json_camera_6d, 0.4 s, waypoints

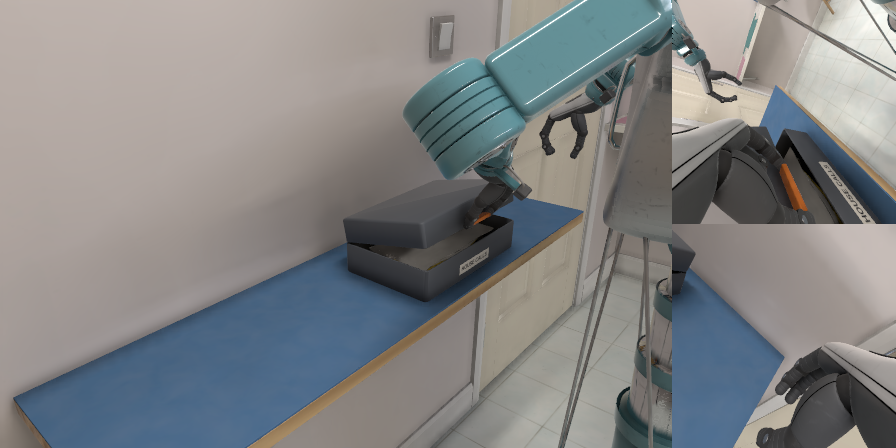R 521 -168 1286, 3 93 38, -72 -24 65, 40, tips 15 19 124, 21 74 125, 4 75 125. L 257 -14 991, -28 73 62, -70 29 -65, 35, tips 15 -13 125, 14 -81 125, 6 -45 64. Base. Camera 488, -3 -92 -38
{"right": {"position": [0.521, -0.168, 1.286], "rotation": [-0.692, 0.292, -0.661, -0.722, -0.242, 0.649], "gripper": 0.040, "thumb": [0.015, 0.019, 0.124], "index": [0.021, 0.074, 0.125], "middle": [0.004, 0.075, 0.125]}, "left": {"position": [0.257, -0.014, 0.991], "rotation": [0.659, 0.617, -0.431, -0.699, 0.290, -0.654], "gripper": 0.035, "thumb": [0.015, -0.013, 0.125], "index": [0.014, -0.081, 0.125], "middle": [0.006, -0.045, 0.064]}, "base": [0.000, 0.000, 0.000]}

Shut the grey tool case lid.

{"right": {"position": [0.520, -0.168, 1.287], "rotation": [-0.692, 0.292, -0.661, -0.722, -0.242, 0.649], "gripper": 0.040, "thumb": [0.015, 0.020, 0.124], "index": [0.021, 0.075, 0.125], "middle": [0.004, 0.075, 0.125]}, "left": {"position": [0.261, 0.021, 1.001], "rotation": [0.659, 0.615, -0.433, -0.699, 0.287, -0.655], "gripper": 0.020, "thumb": [0.017, -0.043, 0.118], "index": [0.018, -0.051, 0.118], "middle": [0.006, -0.045, 0.064]}, "base": [0.000, 0.000, 0.000]}
